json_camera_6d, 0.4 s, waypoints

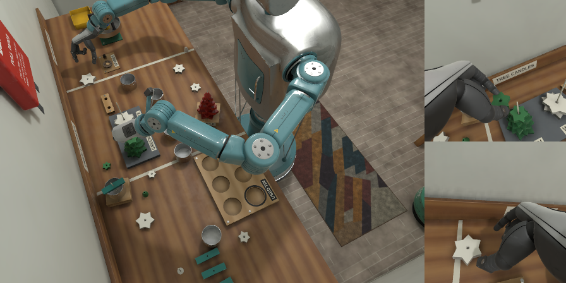R -545 -348 1273, -5 83 56, -99 -11 6, 41, tips 15 8 124, 15 85 126, 6 43 74. L -276 -26 965, -19 8 98, 90 -37 21, 14, tips 15 -26 124, 15 -65 125, 7 -45 63. Base. Camera 1017, 0 -49 -87
{"right": {"position": [-0.545, -0.348, 1.273], "rotation": [-0.109, 0.549, -0.829, -0.993, -0.106, 0.061], "gripper": 0.041, "thumb": [0.015, 0.008, 0.124], "index": [0.015, 0.085, 0.126], "middle": [0.006, 0.043, 0.074]}, "left": {"position": [-0.276, -0.026, 0.965], "rotation": [-0.384, -0.923, 0.004, 0.903, -0.375, 0.209], "gripper": 0.014, "thumb": [0.015, -0.026, 0.124], "index": [0.015, -0.065, 0.125], "middle": [0.007, -0.045, 0.063]}, "base": [0.000, 0.000, 0.000]}

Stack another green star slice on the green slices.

{"right": {"position": [-0.548, -0.301, 1.278], "rotation": [-0.110, 0.557, -0.823, -0.992, -0.107, 0.060], "gripper": 0.040, "thumb": [0.015, 0.008, 0.124], "index": [0.015, 0.085, 0.126], "middle": [0.006, 0.044, 0.074]}, "left": {"position": [-0.289, -0.043, 0.987], "rotation": [-0.384, -0.923, 0.004, 0.903, -0.375, 0.210], "gripper": 0.000, "thumb": [0.016, -0.036, 0.122], "index": [0.017, -0.055, 0.123], "middle": [0.007, -0.045, 0.063]}, "base": [0.000, 0.000, 0.000]}
